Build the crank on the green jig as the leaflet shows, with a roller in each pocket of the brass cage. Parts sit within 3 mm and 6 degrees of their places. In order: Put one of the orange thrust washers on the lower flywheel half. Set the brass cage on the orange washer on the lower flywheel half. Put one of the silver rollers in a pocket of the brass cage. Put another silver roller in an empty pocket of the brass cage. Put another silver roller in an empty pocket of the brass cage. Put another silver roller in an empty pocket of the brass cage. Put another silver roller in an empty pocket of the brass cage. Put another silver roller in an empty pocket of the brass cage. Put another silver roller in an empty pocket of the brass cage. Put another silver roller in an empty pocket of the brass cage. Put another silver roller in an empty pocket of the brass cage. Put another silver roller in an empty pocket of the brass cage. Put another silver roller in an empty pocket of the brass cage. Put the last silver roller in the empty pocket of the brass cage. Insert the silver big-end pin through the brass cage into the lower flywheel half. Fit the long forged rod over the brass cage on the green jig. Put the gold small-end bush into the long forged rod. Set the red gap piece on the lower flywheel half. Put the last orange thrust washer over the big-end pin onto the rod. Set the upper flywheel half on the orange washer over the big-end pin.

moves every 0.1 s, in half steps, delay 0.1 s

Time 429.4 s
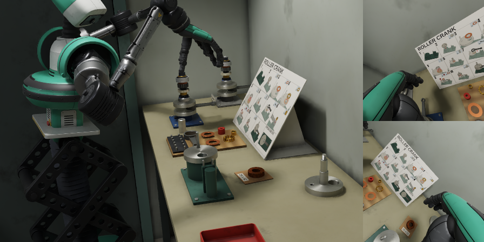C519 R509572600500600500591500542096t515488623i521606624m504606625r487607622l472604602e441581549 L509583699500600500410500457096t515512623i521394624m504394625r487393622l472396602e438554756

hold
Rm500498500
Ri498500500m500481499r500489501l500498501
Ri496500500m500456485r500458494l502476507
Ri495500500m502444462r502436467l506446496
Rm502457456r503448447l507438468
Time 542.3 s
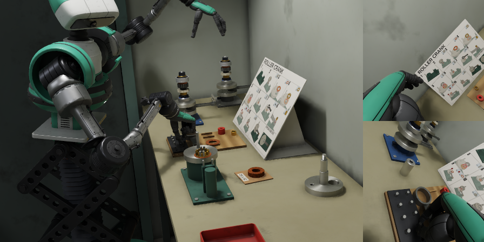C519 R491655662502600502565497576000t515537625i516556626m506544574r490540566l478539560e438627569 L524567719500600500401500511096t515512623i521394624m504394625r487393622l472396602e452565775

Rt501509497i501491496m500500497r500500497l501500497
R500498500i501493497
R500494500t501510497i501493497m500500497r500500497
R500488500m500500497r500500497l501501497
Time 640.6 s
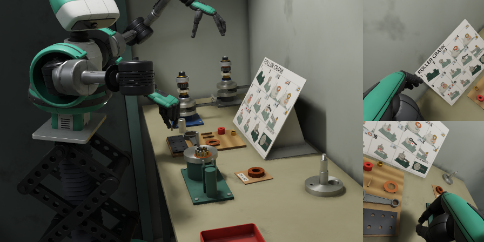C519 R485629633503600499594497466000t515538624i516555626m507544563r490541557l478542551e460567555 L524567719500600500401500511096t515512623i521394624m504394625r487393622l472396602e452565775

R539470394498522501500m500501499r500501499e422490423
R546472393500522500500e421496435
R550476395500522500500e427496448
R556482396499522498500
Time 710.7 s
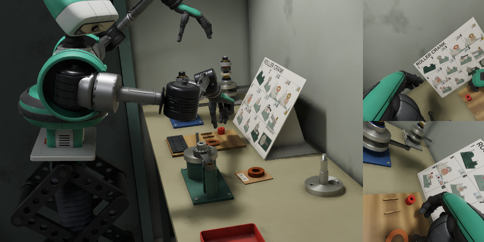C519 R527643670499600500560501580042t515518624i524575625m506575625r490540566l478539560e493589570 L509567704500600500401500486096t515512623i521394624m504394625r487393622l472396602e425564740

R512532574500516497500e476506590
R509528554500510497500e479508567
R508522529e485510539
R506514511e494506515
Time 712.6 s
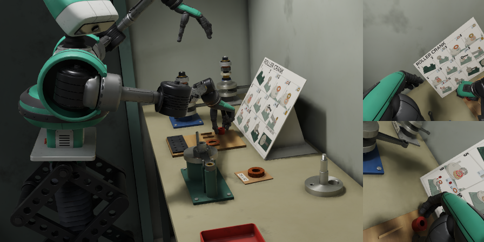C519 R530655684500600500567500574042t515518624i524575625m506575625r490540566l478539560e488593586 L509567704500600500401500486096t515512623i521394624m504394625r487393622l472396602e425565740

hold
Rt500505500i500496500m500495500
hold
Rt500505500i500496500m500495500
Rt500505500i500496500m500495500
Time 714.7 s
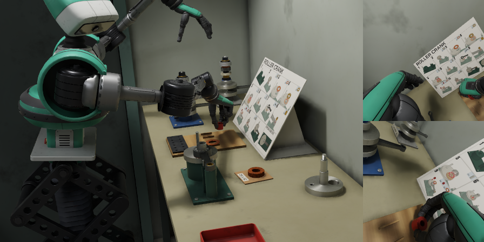C519 R527645677501600500566499575021t516528625i523565625m506563626r490540560l479540554e492590575 L509567705500600500401500486096t515512623i521394624m504394625r487393622l472396602e425565740

R472448405500494503500t500513497m500492497l500500498e519474394
R469452402498494501500e509476394
R469456402498492501500r500501498l500501499e500480396
R470456399498492501500e492478395
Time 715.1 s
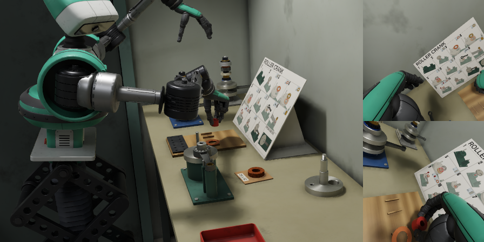C519 R521635658501600501562499578020t516528625i523565625m506563626r490541557l479540552e494585553 L510567704500600500401500486096t515512623i521394624m504394625r487393622l472396602e425564740

R468460398498492501500e484480395
R468462398498494501500t499512497r499502499l500501499e477480399
R470464397498494501500e468480398
R470464397500492503500e458480398
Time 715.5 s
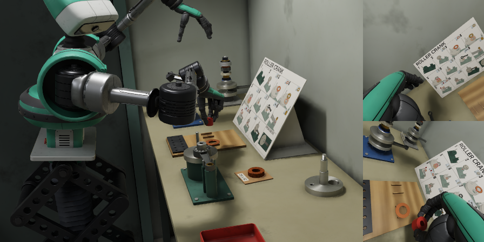C519 R515628637501600500559499581020t515528625i523564625m506563626r490542556l478542551e490581532 L509567704500600500401500486096t515512623i521394624m504394625r487393622l472396602e425564740

R470466397500492503500e450480400
R467468396498492501500e441480404
R468474401498494501500e434482409
R470478407498494501500
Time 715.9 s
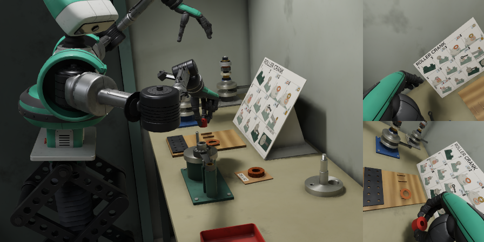C519 R509622617501600501555499584020t515528625i523564625m506563626r490543556l478542551e478577513 L509567704500600500401500486096t515512623i521394624m504394625r487393622l472396602e425564740

R477486422
R483498442498496501500
R490504465
R495504484
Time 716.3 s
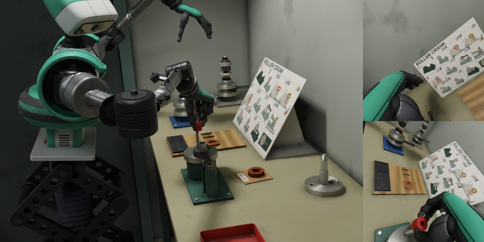C519 R505621604500600500553500585020t515528625i523564625m506563626r490543556l478542551e467576502 L509567704500600500401500486096t515512623i521394624m504394625r487393622l472396602e425564740

hold
R500498500
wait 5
R500500500501500502500m500491496
R502502499
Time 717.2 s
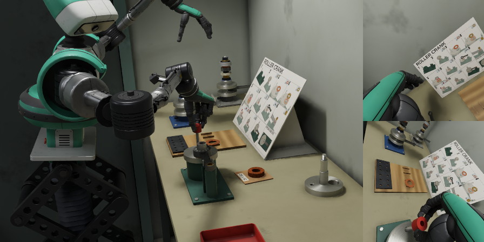C519 R505621604500600500553500585020t515528625i523564625m506563626r490543556l478542551e467576502 L509567704500600500401500486096t515512623i521394624m504394625r487393622l472396602e425564740

R502506499
R500510500
R500512500
R500498500
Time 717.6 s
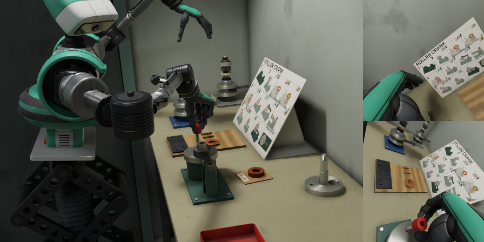C519 R505622604499600500553500585020t515528625i523564625m506563626r490543556l478542551e467577502 L509567704500600500401500486096t515512623i521394624m504394625r487393622l472396602e425564740

hold
hold
R500498500
hold
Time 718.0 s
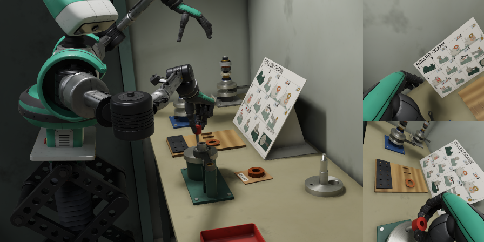C519 R505622603499600500553500585020t515528625i523564625m506563626r490543556l478542551e467576502 L509567704500600500401500486096t515512623i521394624m504394625r487393622l472396602e425564740

hold
hold
R500498500
R500496500
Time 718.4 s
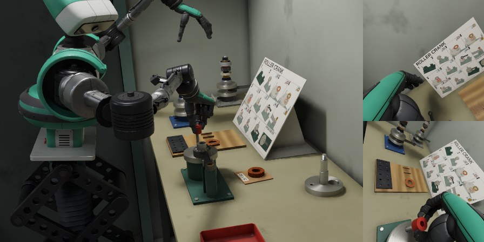C519 R505622603499600500553500585020t515528625i523564625m506563626r490543556l478542551e467576502 L509567704500600500401500486096t515512623i521394624m504394625r487393622l472396602e425564740

hold
R503498500
R503502500
R501508502
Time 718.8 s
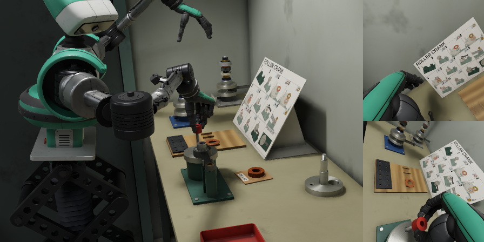C519 R505621604499600500553500585020t515528625i523564625m506563626r490543556l478542551e467576502 L509567704500600500401500486096t515512623i521394624m504394625r487393622l472396602e425564740

R500498500
hold
hold
hold
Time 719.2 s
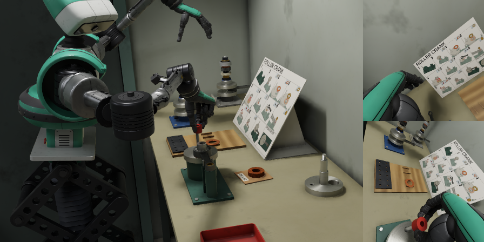C519 R506621603499600500553500585020t515528625i523564625m506562626r490543556l478542551e467576502 L509567704500600500401500486096t515512623i521394624m504394625r487393622l472396602e425564740

hold
hold
R500500500
hold
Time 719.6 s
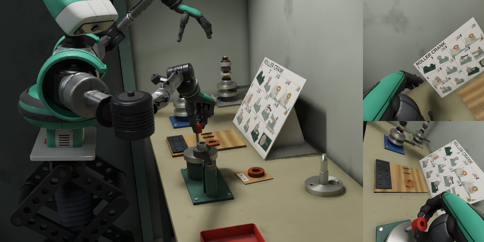C519 R506621604499600500553500585020t515528625i523564625m506562626r490543556l478542551e467576502 L509567704500600500401500486096t515512623i521394624m504394625r487393622l472396602e425564740

R498498501499500498500
R498496501
R497496502
R497500502
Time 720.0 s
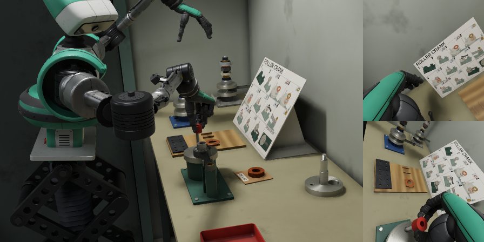C519 R505621604500600500553500585020t515528625i523564625m506562626r490543556l478542551e467576502 L509567704500600500401500486096t515512623i521394624m504394625r487393622l472396602e425564740

R496506501
R497510500
R500512500
R501494502
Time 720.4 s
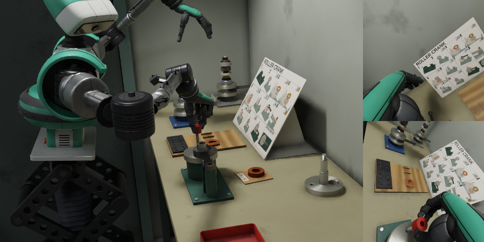C519 R505622604500600500553500585020t515528625i523564625m506562625r490543556l478542551e467577502 L509567704500600500401500486096t515512623i521394624m504394625r487393622l472396602e425564740

hold
R500490500
hold
hold
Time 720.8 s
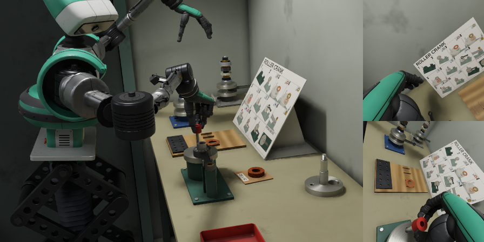C519 R505622604500600500553500585020t515528625i523564625m506562625r490543556l478542551e467577502 L509567704500600500401500486096t515512623i521394624m504394625r487393622l472396602e425564740

hold
hold
R500496500500500503500
R502496499
R503496495501500502500
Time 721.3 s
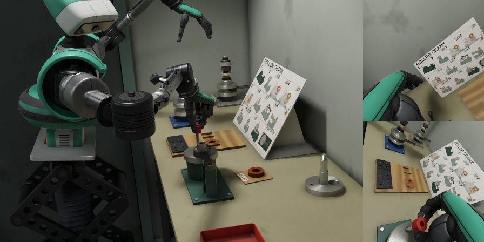C519 R505621604499600500553501585020t515528625i523564625m506562625r490543556l478542551e467576502 L509567704500600500401500486096t515512623i521394624m504394625r487393622l472396602e425564740

R502500493
R499506496
R499510498
R500512500
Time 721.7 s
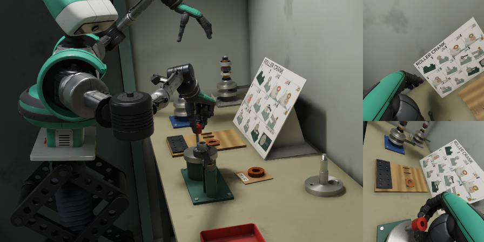C519 R505622603499600500553500585020t515528625i523564625m506562625r490543556l478542551e466577502 L509567704500600500401500486096t515512623i521394624m504394625r487393622l472396602e425564740

R500496500
hold
hold
hold
